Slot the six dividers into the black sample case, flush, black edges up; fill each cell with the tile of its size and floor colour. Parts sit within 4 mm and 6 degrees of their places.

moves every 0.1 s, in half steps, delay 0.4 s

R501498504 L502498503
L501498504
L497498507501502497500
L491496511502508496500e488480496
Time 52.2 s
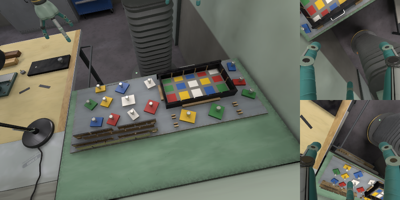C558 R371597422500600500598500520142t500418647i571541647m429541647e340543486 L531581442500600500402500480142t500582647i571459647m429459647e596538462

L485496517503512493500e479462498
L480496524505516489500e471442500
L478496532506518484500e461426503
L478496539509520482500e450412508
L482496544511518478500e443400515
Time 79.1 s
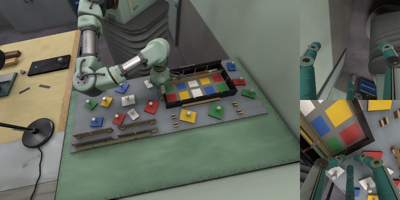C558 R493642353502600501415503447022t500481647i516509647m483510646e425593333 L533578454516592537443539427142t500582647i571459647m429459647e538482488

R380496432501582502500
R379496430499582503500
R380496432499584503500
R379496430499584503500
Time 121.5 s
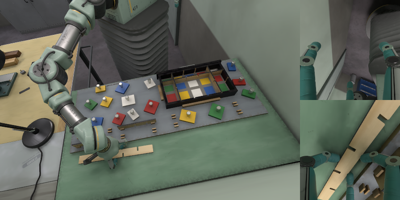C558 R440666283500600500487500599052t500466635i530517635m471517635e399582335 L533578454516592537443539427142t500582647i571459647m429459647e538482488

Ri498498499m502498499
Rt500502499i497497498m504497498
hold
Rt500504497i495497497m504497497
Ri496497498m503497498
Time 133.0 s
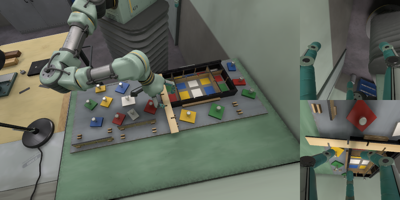C558 R500630335542590509512485598059t500455647i529517647m470517647e405584333 L533578454516592537443539427142t500582647i571459647m429459647e538482488

R481504469466444468500t500513500m503498500
R482506471463444467500t500502499i495497499m504497498
R482512474460446467500t500502500i498499500m501499500
R484516477457448466500t500502499i498499499m503499499
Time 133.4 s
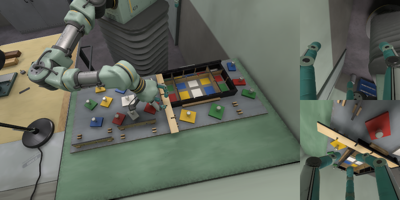C558 R497630329554583511476503597034t500471647i521512647m481511647e396582336 L533578454516592537443539427142t500582647i571459647m429459647e538482488

R486522483457450466500t500507499i495497498m506497498
R489528488455452466500t500504500i500501500m499501500
R494532495455454466500t500502499i497499499m502499499
R496534498452456465500t500500501i503502501m496502501
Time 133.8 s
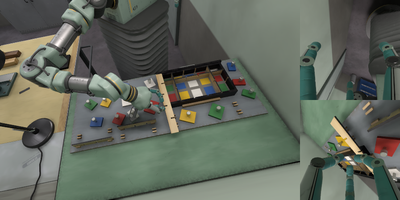C558 R494632325565575512450530581026t500476646i517510646m483509646e389580339 L533578454516592537443539427142t500582647i571459647m429459647e538482488

R498536501450456466500
R499536503447458466500
R498536504446462464500
R498536504448464463500
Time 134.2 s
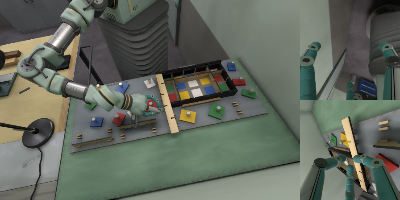C558 R493637323575564514440559554020t500481646i515509645m485509646e386582341 L533578454516592537443539427142t500582647i571459647m429459647e538482488

R497536502451470464500
R498536501457474466500
R498530501465482471500
R498518501478488481500
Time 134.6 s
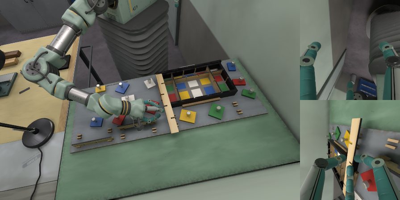C558 R493644323584552515446582520024t500480647i517510646m483510646e384589344 L533578454516592537443539427142t500582647i571459647m429459647e538482488

hold
hold
hold
hold
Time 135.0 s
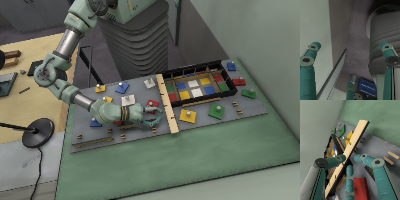C558 R493649323590541516459591496024t500480647i517510646m483510646e384600349 L533578454516592537443539427142t500582647i571459647m429459647e538482488

R512502506499500498500
R521506510
R531510510
R532510507
R527508508500500500500
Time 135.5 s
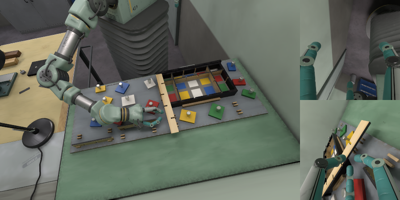C558 R493649323590540516460592493024t500480647i517510646m483510646e384601349 L533578454516592537443539427142t500582647i571459647m429459647e538482488

R521506505
R516502506
R513500505
R512496506
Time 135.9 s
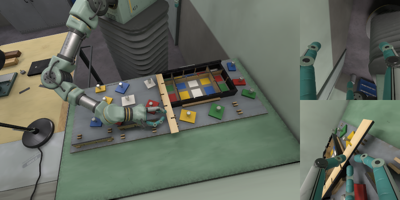C558 R498651324591539516461592493024t500480647i517510646m483510646e388604349 L533578454516592537443539427142t500582647i571459647m429459647e538482488

R511496505
R508490504
R505486504t500505500i497498501m503498501
R502482503
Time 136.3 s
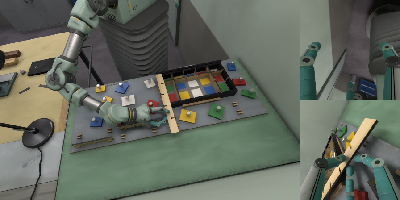C558 R501652324591539516461592493024t500480647i517510646m483510646e390606348 L533578454516592537443539427142t500582647i571459647m429459647e538482488

R502482503t500506500i496497500m504497500
Rt500506499i495497499m506497499
Rt500505500i495497500m506497500
Rt500501500i495497500m505497500
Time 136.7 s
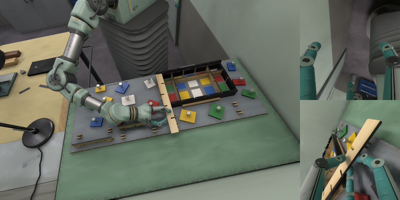C558 R502651324591539516461592493021t500483647i516510647m483510647e390605348 L533578454516592537443539427142t500582647i571459647m429459647e538482488

Ri500500499m505496500
Rt500500499i501500499m506495499
Rm506495499
R499496503t500512494i487492493m513491491
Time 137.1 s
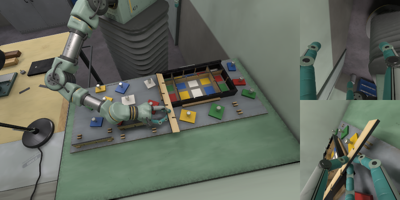C558 R503650324591540516461592493011t500488647i512508647m489508648e390604347 L533578454516592537443539427142t500582647i571459647m429459647e538482488

R499494503t500522488i475485483m523485480
R499482503t500528482i468481474m530481470
R499470503m528481472
R499462503498500511500
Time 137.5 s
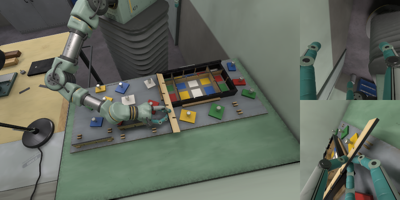C558 R503650324591539516461592493008t500486647i512507646m493505648e390604347 L533578454516592537443539427142t500582647i571459647m429459647e538482488

R501462504496500522500i473483476
R502466503494498533500
R501472504493500539500
R499476503492500542500
